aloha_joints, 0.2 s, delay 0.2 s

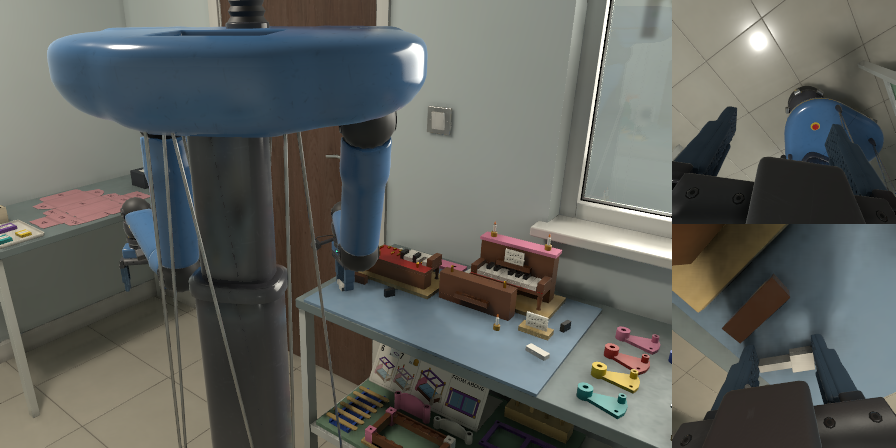R joints -15 15 78 0 -93 74, 512 -99 754, 0 0 -100, -86 -52 0, 55. L joints 44 -5 112 0 -107 -27, 310 440 809, 0 0 -100, 30 -95 0, 94. Torso joints 675. Base. Camera -1043 -350 1563, 92 16 -37, 17 -99 -1
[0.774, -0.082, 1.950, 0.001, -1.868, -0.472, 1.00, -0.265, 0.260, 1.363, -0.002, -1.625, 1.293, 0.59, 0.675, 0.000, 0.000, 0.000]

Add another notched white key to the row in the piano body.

[0.774, -0.082, 1.950, 0.000, -1.869, -0.472, 1.00, -0.249, 0.266, 1.444, -0.002, -1.713, 1.198, 0.51, 0.675, 0.000, 0.000, 0.000]
